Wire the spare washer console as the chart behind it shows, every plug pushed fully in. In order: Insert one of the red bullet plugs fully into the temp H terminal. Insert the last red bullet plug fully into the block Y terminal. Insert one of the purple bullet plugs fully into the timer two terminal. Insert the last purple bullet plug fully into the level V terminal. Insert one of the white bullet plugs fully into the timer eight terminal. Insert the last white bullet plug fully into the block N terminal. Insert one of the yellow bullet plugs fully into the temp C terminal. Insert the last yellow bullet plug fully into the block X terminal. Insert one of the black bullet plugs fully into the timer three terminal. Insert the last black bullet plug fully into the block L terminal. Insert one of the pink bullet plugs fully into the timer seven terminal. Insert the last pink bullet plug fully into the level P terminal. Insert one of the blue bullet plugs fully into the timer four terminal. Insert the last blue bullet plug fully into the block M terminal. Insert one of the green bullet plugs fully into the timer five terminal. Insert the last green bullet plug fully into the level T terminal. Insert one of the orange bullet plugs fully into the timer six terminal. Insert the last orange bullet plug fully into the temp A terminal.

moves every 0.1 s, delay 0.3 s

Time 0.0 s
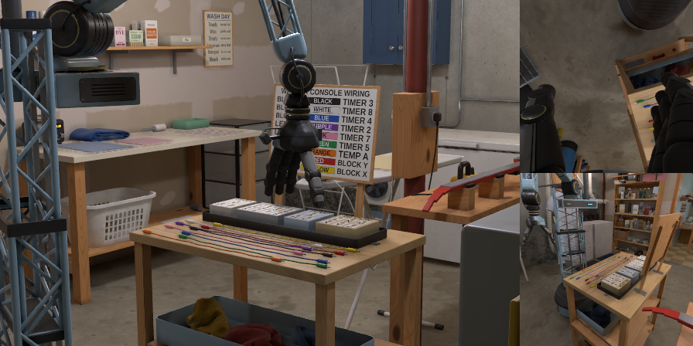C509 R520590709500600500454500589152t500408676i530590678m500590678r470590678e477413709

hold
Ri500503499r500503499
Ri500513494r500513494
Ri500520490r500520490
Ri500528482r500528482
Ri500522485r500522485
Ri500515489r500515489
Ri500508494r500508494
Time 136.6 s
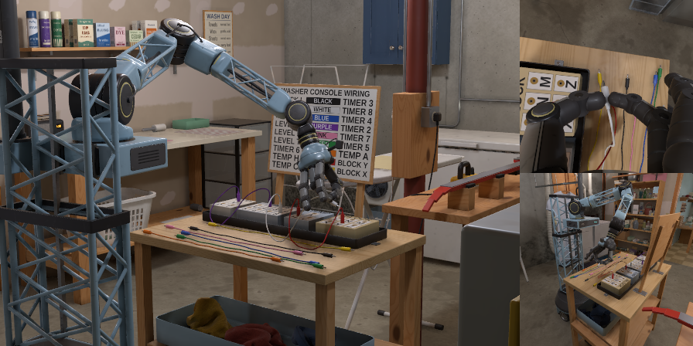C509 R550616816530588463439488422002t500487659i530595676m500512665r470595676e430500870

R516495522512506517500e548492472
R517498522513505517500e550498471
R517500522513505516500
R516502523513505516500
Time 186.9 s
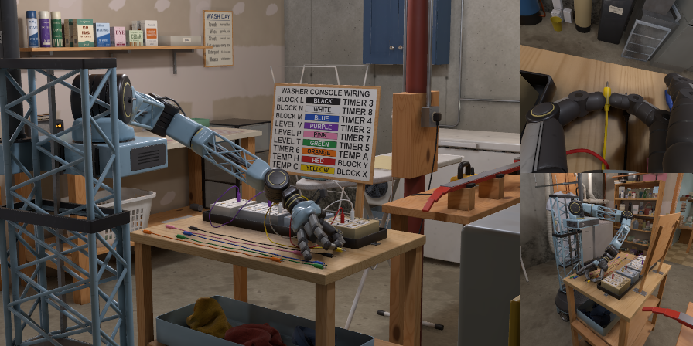C509 R551648798560557444440486421004t500487658i530595676m500514662r470616664e415558877

R482496480r500492505
R483492483r500492505
R483488487r500492504
R485485490r500492504
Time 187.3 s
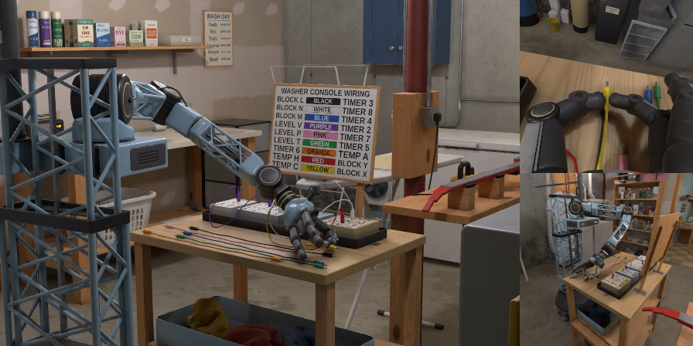C509 R546646792560557444440486422003t500487658i530595676m500514662r470608669e416548878

R487485493
R492490496
hold
hold
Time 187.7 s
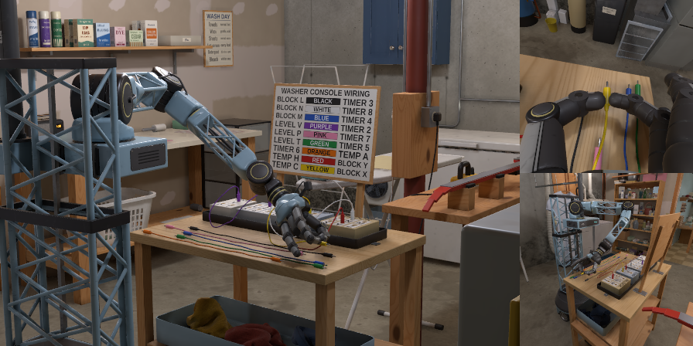C509 R539640786560557444439486422003t500487659i530595676m500513663r470598675e418538878

R500500500
hold
hold
R501494502
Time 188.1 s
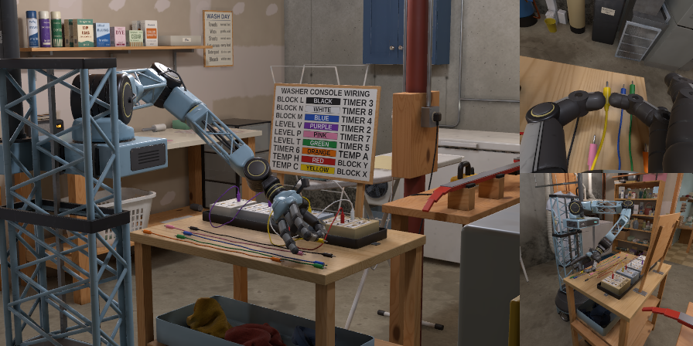C509 R537639785560557443439486422003t500487659i530595676m500513663r470596676e417534878

R502486505
R502478508502500503500
R502474509504500506500e513449494
R504472509507500509500e521437489
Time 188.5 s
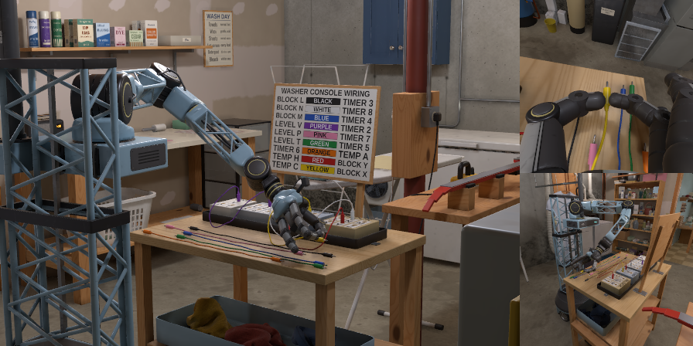C509 R538637786560557443439486422003t500487659i530595676m500513663r470596676e417534879

R504474509508500511500e522438485
R504474509508499512500e522441482
R505472511509499514500e521443479
R506470515511499516500e520444477
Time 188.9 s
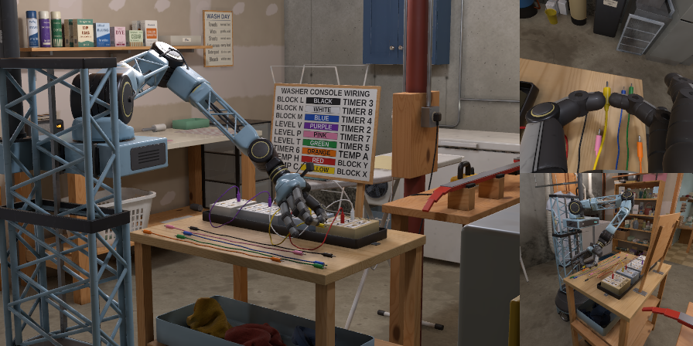C509 R538629789556564446440486421003t500487659i530595676m500513663r470596676e420518877

R507471520512500517500e520450476
R508475524512500517500e521459476
R509479526512500517500e523468477
R509483529512499517500
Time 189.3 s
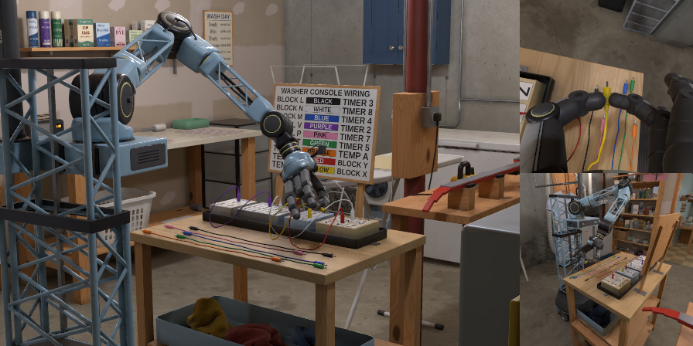C509 R540616795541581458445486418003t500487659i530595676m500513663r470596676e428495869

R510488531512499517500
R510494532512499517500
R511498533512499517500
R511500534512499517500
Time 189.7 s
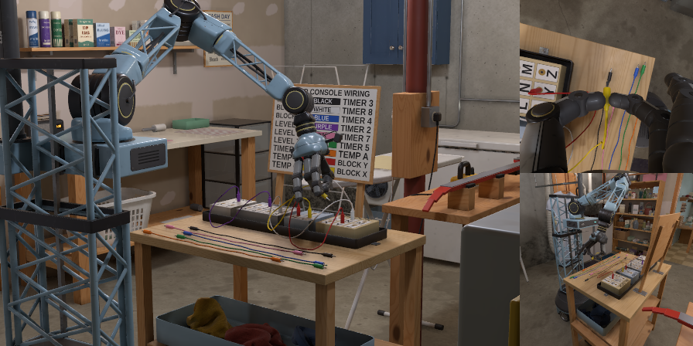C509 R543609806521594472448487415003t500487659i530595676m500513663r470596676e436481860

R511500534512500517500
R510501534512500517500
R510504533513499517500
R510506533513499517500
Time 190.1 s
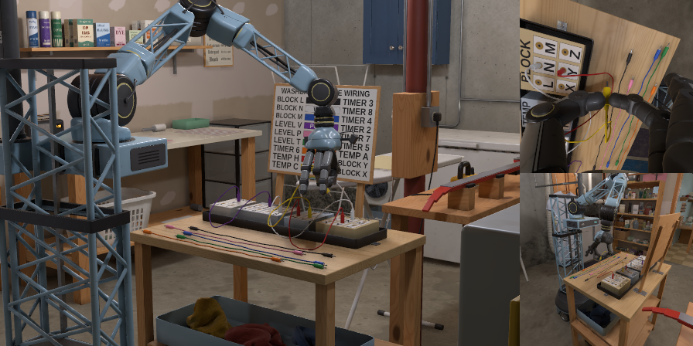C509 R547607820500599488452489413003t500487659i530595676m500513663r470596676e449478852

R510511532513500517500
R509517530513500517500
R508525525513500517500
R507531519512499517500
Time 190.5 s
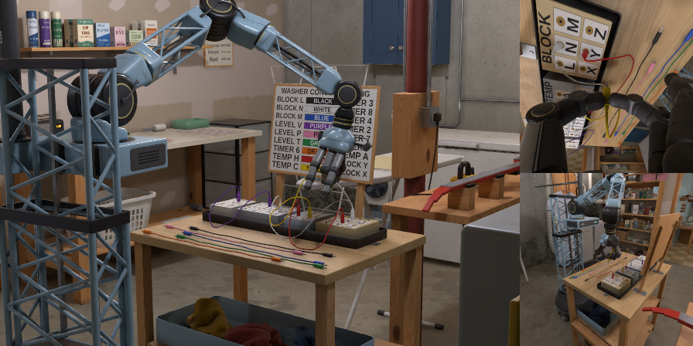C509 R550608833477597504455493411003t500487659i530595676m500513663r470596676e464481844

R504534512511500515500
R502533507509500512500
R500526503506500507500
R500518501
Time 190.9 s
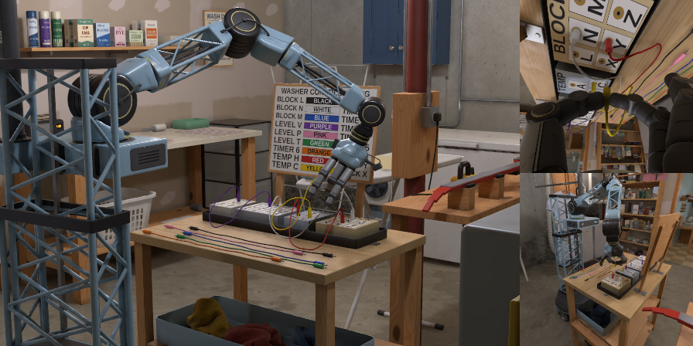C509 R553617843456588518458497409003t500487659i530595676m500513663r470596676e482494835

R500509501501501501500
hold
hold
hold
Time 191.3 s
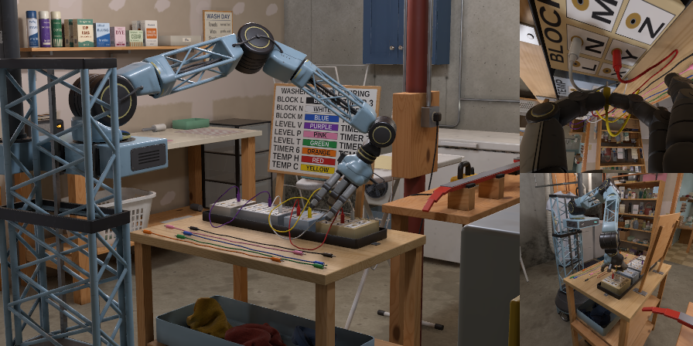C509 R553626844449583523458500409003t500487659i530595677m500513663r470596676e491506830

hold
R499504501
R499507501
R499509501499500500500
R500508500
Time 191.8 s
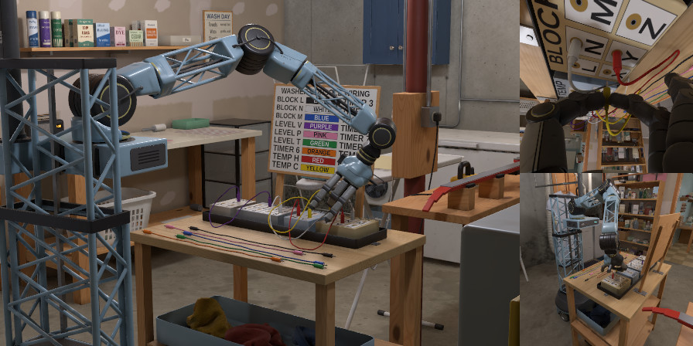C509 R553626844449582524457500410003t500487659i530595677m500513663r470596676e492506829

R499508500
R499506500
R500505500
R500503500
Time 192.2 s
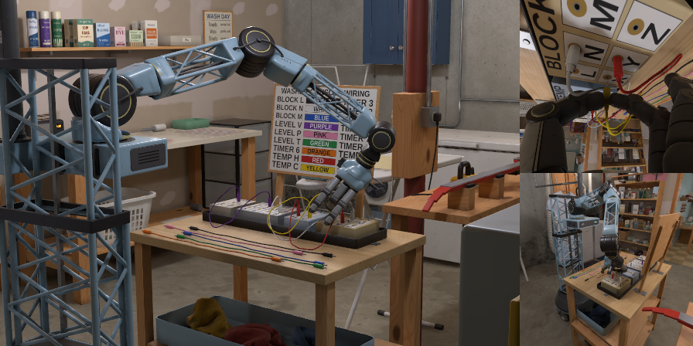C509 R553629844449583523457499410003t500487659i530595677m500513663r470596676e492508830

R500504500
R500503500
R500504500
R500504499
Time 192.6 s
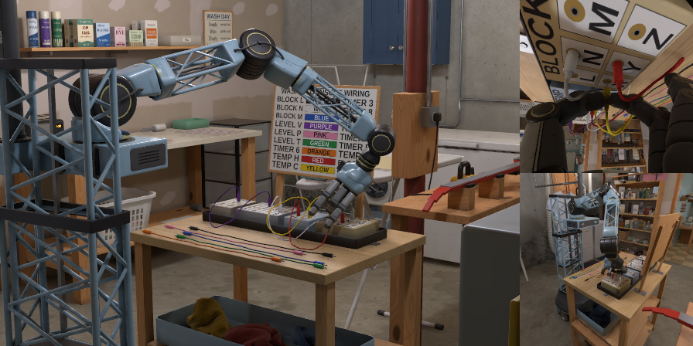C509 R553631844448582523457499410003t500487659i530595677m500513663r470596676e492510830

R500505500
R500505500
R500505500
R500505500
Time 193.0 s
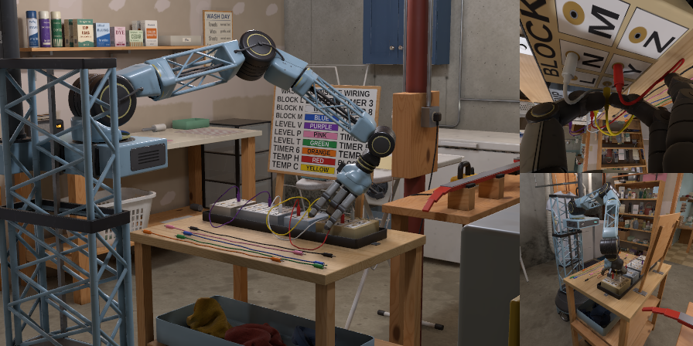C509 R553633844449583523457499410003t500487659i530595676m500513663r470596676e493511830

hold
hold
hold
R499503500t500521485i500503498m500465472r500502499
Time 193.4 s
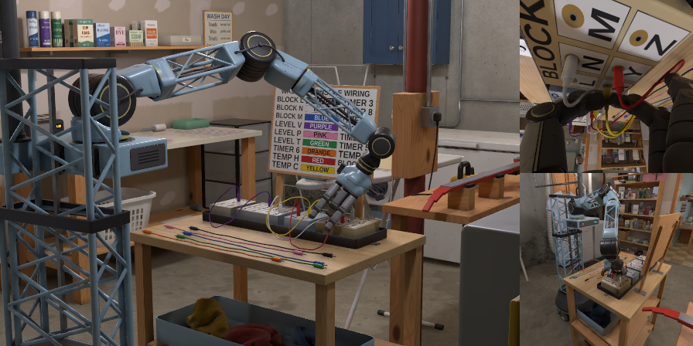C509 R553634845448582523457499410003t500487658i530595677m500513662r470596676e493512830

R499502500500500499500t500511492i500514492m500479485r500513493
R499501500497500493500t500499498i500522487m500496495r500520488
R499499500494500487500t500494500i500521487m500504498r500524484
R497493502493499483500t500494500i500516489m500505498r500519487
R496487501492499482500t500494500i500511491
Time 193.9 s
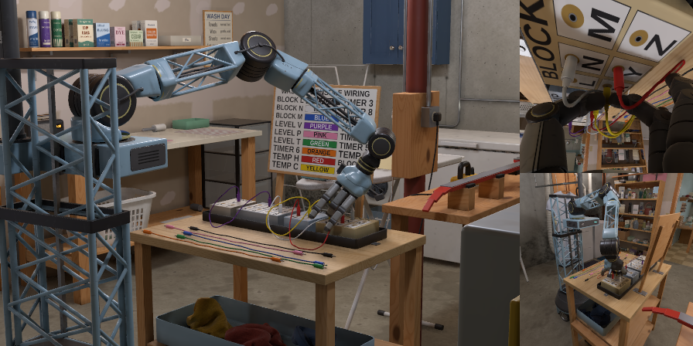C509 R553634844449583523457499410003t500487658i530598675m500513662r470599674e493511830

R495484500492500482500t500497500m500502500
R493486501492500483500t500503500m500498500
R494492501495500489500t500506500m500496500
Rm500495500
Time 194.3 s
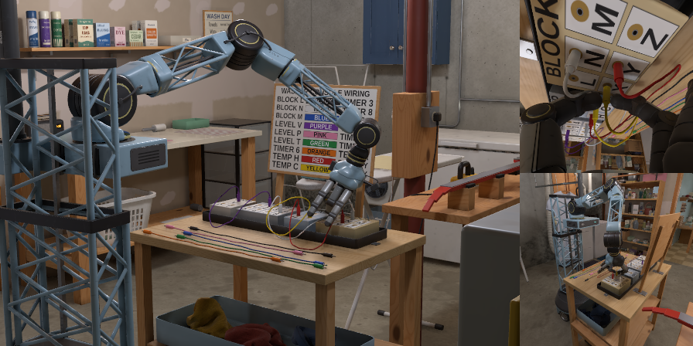C509 R553632844466593516458500409012t500481658i530621660m500517660r470623658e482501839

R501501499499500499500t500505500m500495500
Rt500504500m500495500
R499501500t500504500m500495500
R499501500t500504500m500495500
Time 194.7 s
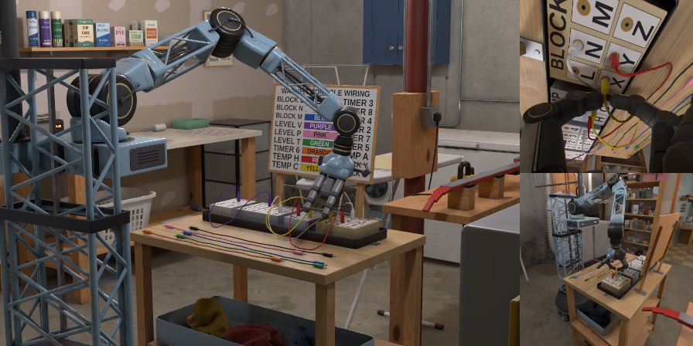C509 R551628845481598510457501410006t500484658i530625657m500514660r470624657e470494846

R500502499t500504500m500495500
R500502500t500503498i500499501m500494497r500499500
R500505500t500512492i500494505m500480487r500494505
R500507500t500519485i500493506m500469476r500493506
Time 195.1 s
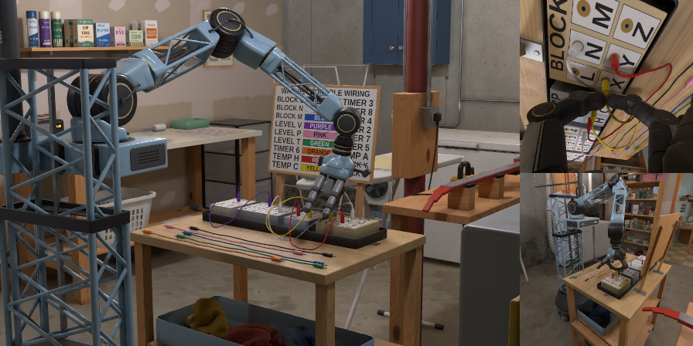C509 R551629844481598509458500409000t500487658i530625657m500511660r470624657e470494846

R499509500t500522484i500492506m500466473r500492506
R499511500i500492506r500492506
R499512500i500492506r500492506
R499511499i500492505r500492505
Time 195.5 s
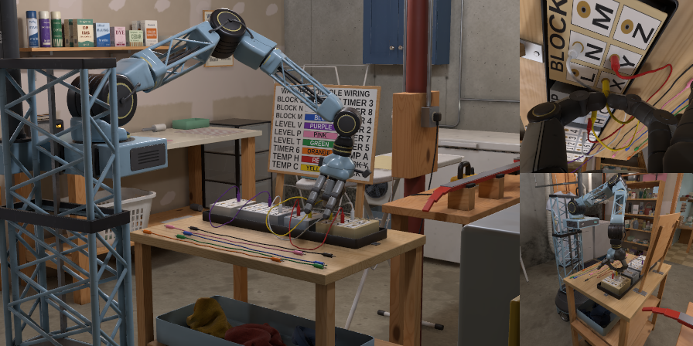C509 R551629844481598509458500409000t500488658i530620660m500510660r470620661e470494846

R499514499i500492505r500492505
R499516499i500492505r500492505
Ri500492505r500492505
R499516499i500492505r500492505
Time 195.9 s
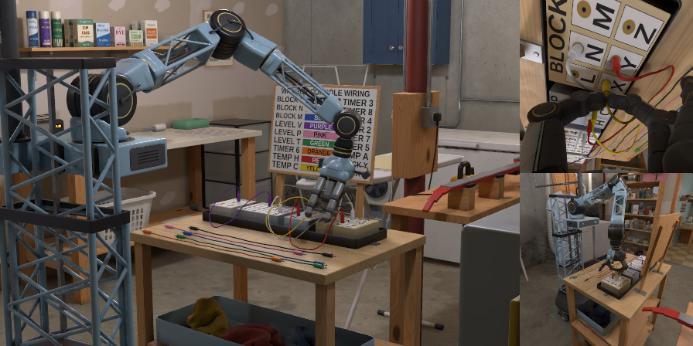C509 R551630845482598509458501409000t500489658i530611667m500510660r470611668e471495846

Ri500491504r500492504
hold
hold
R499511499i500498501r500498501
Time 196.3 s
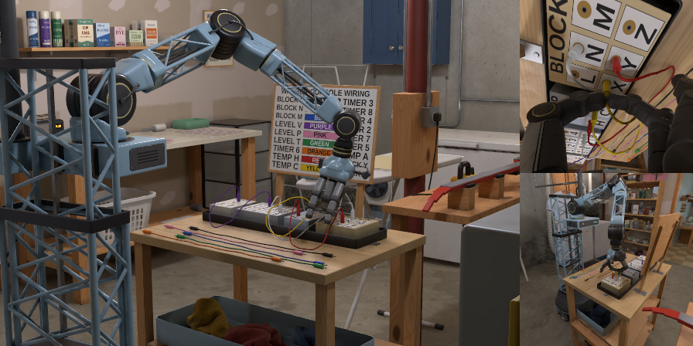C509 R551631845482598509458501409000t500488657i530602673m500511659r470601673e471495846

R499507499t500521486i500500501m500466475
R499504499t500514490i500507497m500475483r500507497
R499501499t500500497i500520489m500494494r500517491
R499500499t500490501i500521487m500509500r500522486
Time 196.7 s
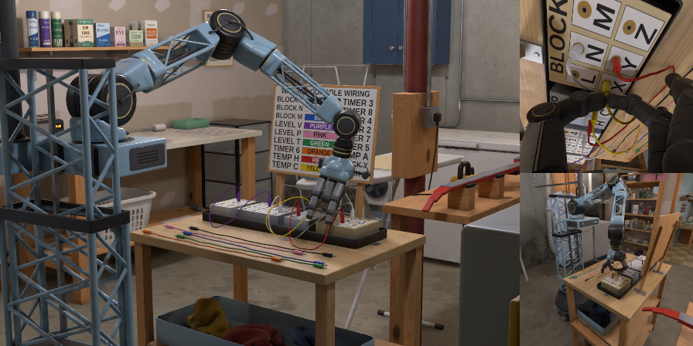C509 R551630845482598509457501409000t500488657i530595676m500510659r470596676e471495846

R500498499t500488502i500518488m500512501r500518488
R504493497t500488502i500514489m500514502r500512490
R509489495t500494500m500507501r500509492
R510481494t500498499m500501500
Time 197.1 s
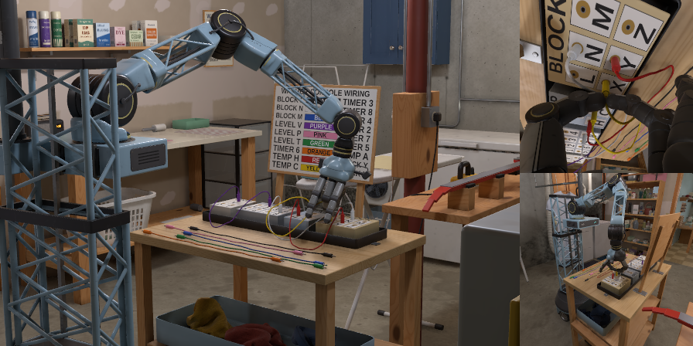C509 R551630844481598509457500410000t500486656i530611668m500510658r470610669e471495846

R504474496t500501500r500503497
R485468503
R466469510r500503497
R453474516499501500500r500507494
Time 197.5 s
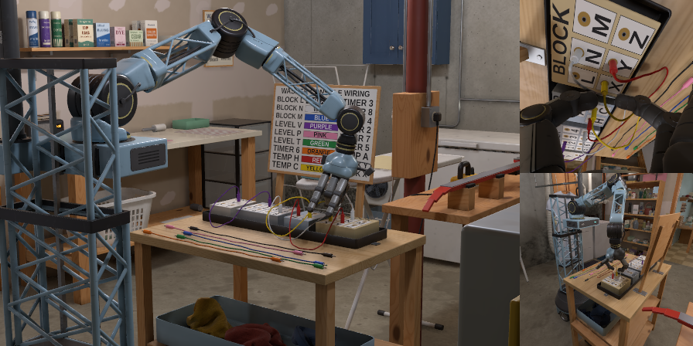C509 R554626843481598509457500410022t500476658i530624658m500522660r470619662e471494845

R449480517
R447488517499503501500
R446493518499503501500r500503497e457480512
R445498518498504501500
